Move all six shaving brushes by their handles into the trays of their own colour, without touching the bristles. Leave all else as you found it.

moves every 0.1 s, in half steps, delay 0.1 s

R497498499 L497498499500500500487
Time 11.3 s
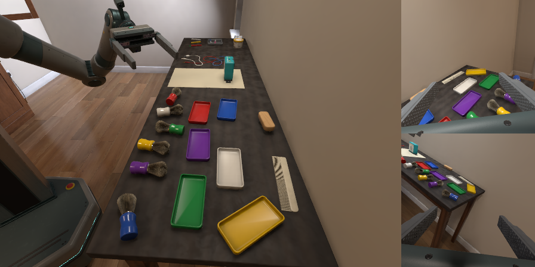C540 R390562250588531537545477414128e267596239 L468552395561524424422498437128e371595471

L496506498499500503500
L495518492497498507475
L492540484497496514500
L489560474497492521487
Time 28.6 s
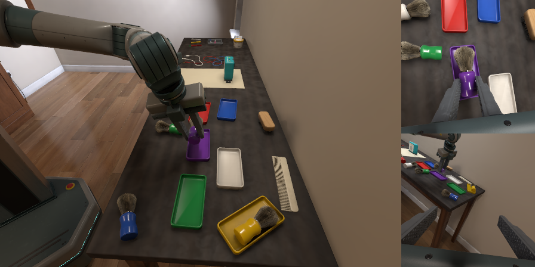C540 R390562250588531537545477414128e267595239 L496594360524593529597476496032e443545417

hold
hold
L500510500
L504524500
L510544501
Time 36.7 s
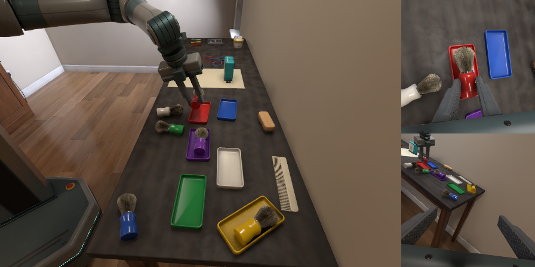C540 R390562250588531537545477413128e267595239 L496594406530593519595472486031e426526462

L511544498
L515554498
L512550497
L509536499
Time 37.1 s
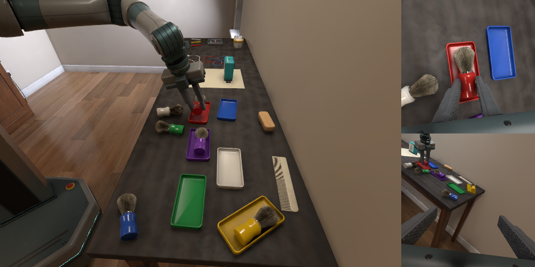C540 R391562250588531537545477414128e267595239 L498603405530594519595473486031e427528460

L503518501
L500506500
hold
hold
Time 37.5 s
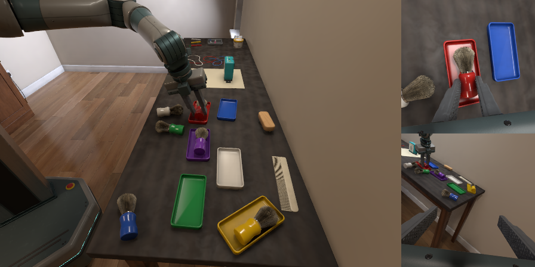C540 R390562250588531537545477414128e267595239 L499606405530593519595472486031e427529459

L497498499500500500510
L497498499500500500507
hold
hold
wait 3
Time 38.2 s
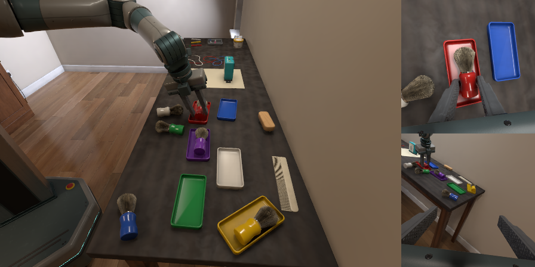C540 R390562250588531537545477414128e267595239 L499606405530593519595472486038e427529459

hold
L497494502
L494482501
L488464503
L480442503501508502500
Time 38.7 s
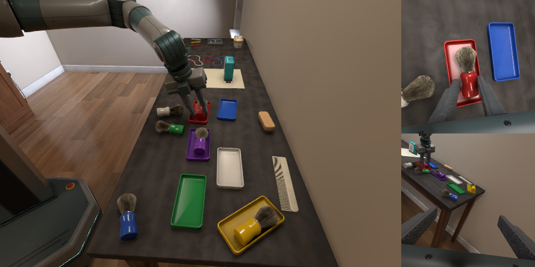C540 R390562250588531537545477414128e267595239 L498604405530594519595472486038e427529460

L473428502504518502525
L472428504505530504500
L469440503508540505500
L465456505509546506500
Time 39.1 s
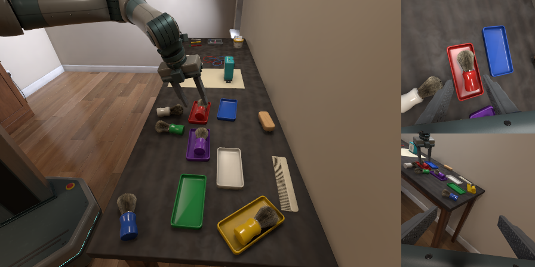C540 R390562250588531537545477414128e267595239 L494593406531594517593475472063e424524464

L460464504509548506500
L455472504510548505500
L451480505510550505500
L448488504510550505500
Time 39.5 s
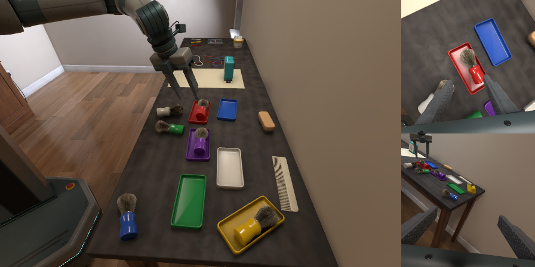C540 R390562250588531537545477414128e267595239 L489589406532594514584479450063e421520467

L447494505509550506500
L447498505508548505500e470474528
L447502505509548504500
L447504505509548504500
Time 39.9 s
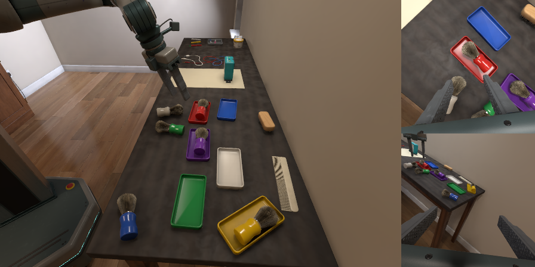C540 R390562250588531537545477414128e267596239 L480588407533594510564485425063e415513474

L448506504509550504500
L448510504509550504500
L449512506509548504500
L451514505509546504500
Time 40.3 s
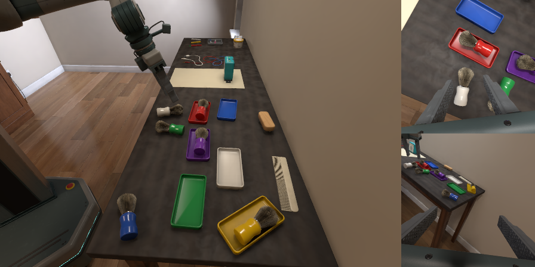C540 R390562250588531537545477414128e267595239 L472590408534594506543490410063e411509477

L454514505509544504500
L462512503507536503500
L472508504506528501500
L482504502
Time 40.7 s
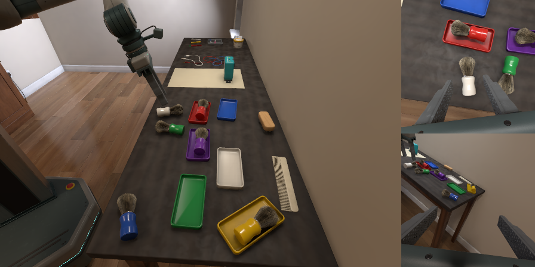C540 R390562250588531537545477414128e267595239 L465593408533594503519496402063e406504480

hold
hold
hold
L498506501500500500493
L497518499
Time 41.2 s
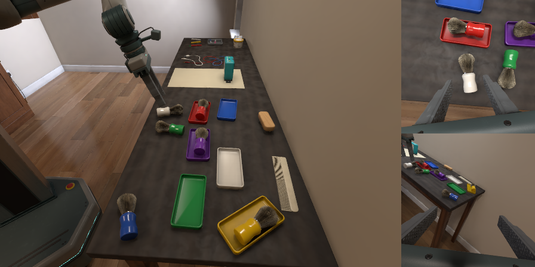C540 R390562250588531537545477414128e267595239 L464593409533594502516497401063e406504480

L499536498
L498550497
L499556498
L497554499
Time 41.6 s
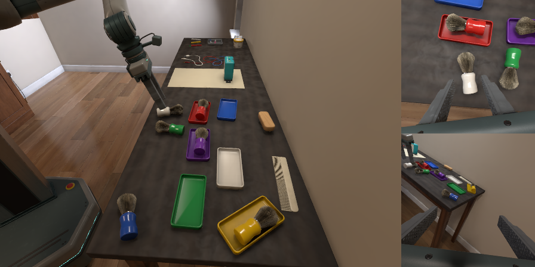C540 R390562250588531537545477414128e267595239 L464599408533594502516497401056e408506478

L497540499
L497526499
L497512499
hold
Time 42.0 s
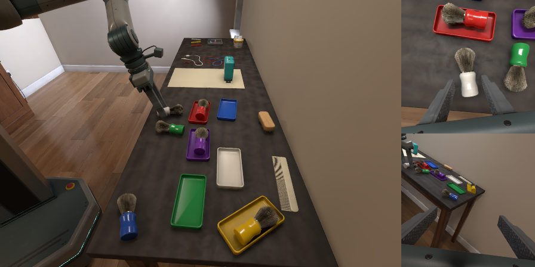C540 R390562250588531537545477414128e267595239 L464606408533594502516497401056e410507477

hold
hold
L498498501500500500460
L498498501500500500460
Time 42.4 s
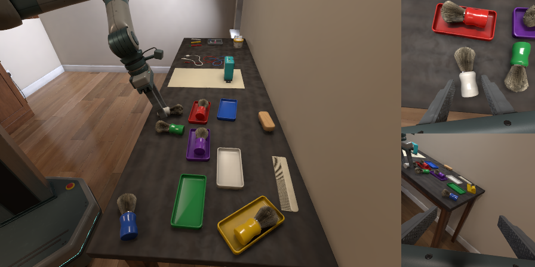C540 R390562250588531537545477414128e267595239 L464607408533594502516497401051e410508477

L498498501500500500465
hold
L497494499
L497482499
L497464499
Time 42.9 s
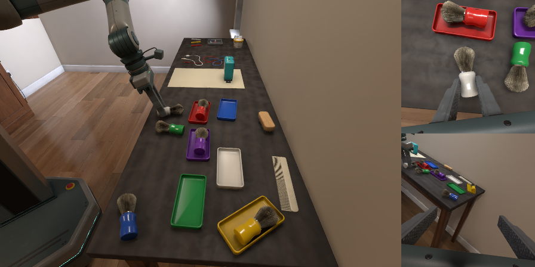C540 R390562250588531537545477414128e267596239 L464606408533594502516497401032e410507477

L501432497499494498500
L508408490499488498500
L524406466496474498500
L541424441496464498500
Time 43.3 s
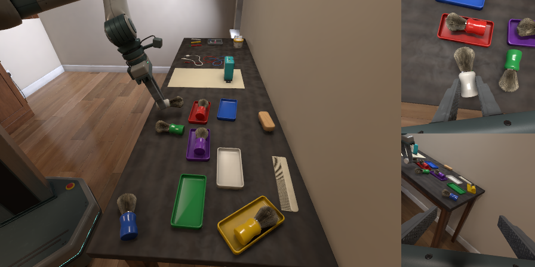C540 R390562250588531537545477414128e267595239 L466594407533594503522496403032e409506478

L556452420496456498500
L564474410495452496500
L567488407495452496500
L566494405496452493500
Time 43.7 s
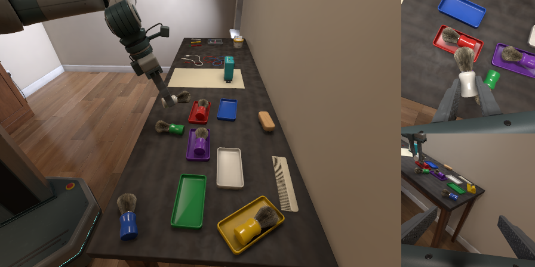C540 R391562250588531537545477413128e268595239 L476588393533594509547493412032e423521466

L566494405496452493500e582598371
L567496404497450492500
L567496404497450492500
L567496404497452492500
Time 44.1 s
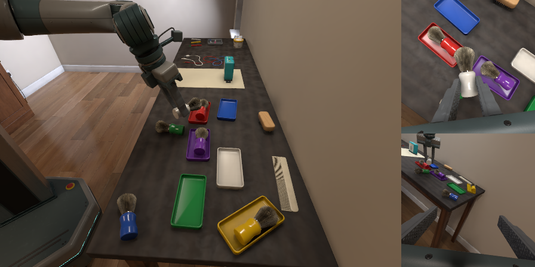C540 R390562250588531537545477413128e267595239 L488588377531594516569489428032e435536445

L567498404497452492500
L567498404496452490500
L567498404496452490500e534512354
L569498403495452489500e529494353
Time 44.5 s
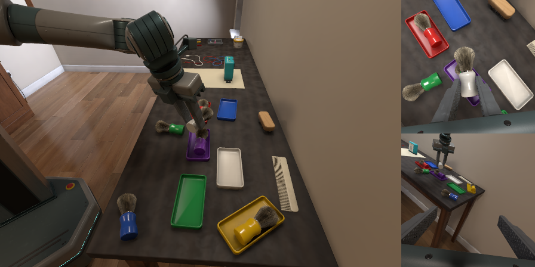C540 R390562250588531537545477413128e267595239 L499588361529593523586486451032e443544420

L570500405495452489500e519494349
L570506407495454489500e510496345
L566518412497456488500
L559524421497460488500
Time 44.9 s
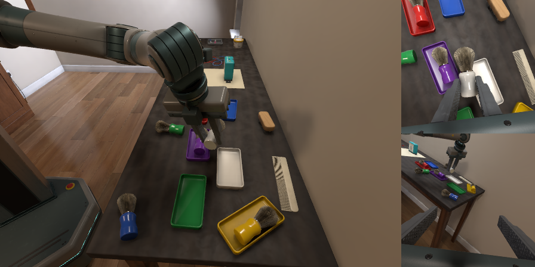C540 R390562250588531537545477413128e267595239 L511590346525593528595481476032e445542395

L546524438497468488500
L532520457498476489500
L520512478
L509504492500494496500
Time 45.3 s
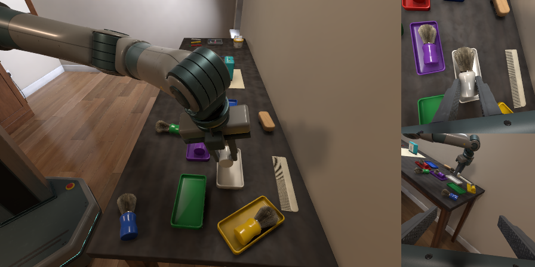C540 R390562250588531537545477413128e267595239 L517594337525592531597477492032e444541379

hold
hold
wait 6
L500508500
L504524500
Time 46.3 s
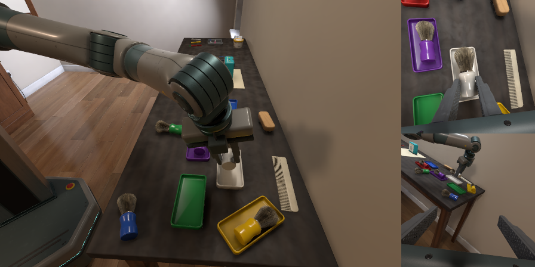C540 R390562250588531537545477413128e267595239 L518594337525592531597476492032e444541379

L509544499
L512556500
L509552499
L506538501
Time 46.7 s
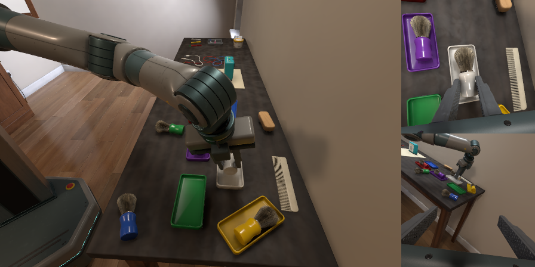C540 R390562250588531537545477413128e267595239 L520601336525592531597476493032e443544375

L501518502
hold
hold
hold
